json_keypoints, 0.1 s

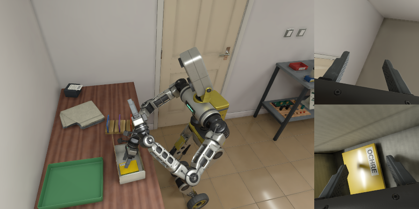R 550 29 43, 46 23 -86, -11 -94 -31, 73. L 489 26 517, 13 -78 62, 28 62 73, 64. Base. Camera 682 787 1159, -31 -70 -64, -93 38 3
{"right": {"points": [494.8, 1.0, 145.8, 555.4, 72.7, 57.7, 545.5, -15.4, 28.6]}, "left": {"points": [473.8, 118.7, 443.3, 500.7, 51.7, 548.0, 476.9, -0.7, 486.8]}, "base": [0.0, 0.0, 0.000]}

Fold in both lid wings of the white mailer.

{"right": {"points": [494.8, 1.2, 145.9, 555.4, 73.0, 57.8, 545.5, -15.1, 28.7]}, "left": {"points": [475.7, 111.4, 441.1, 491.1, 35.2, 541.0, 479.0, -10.5, 475.2]}}
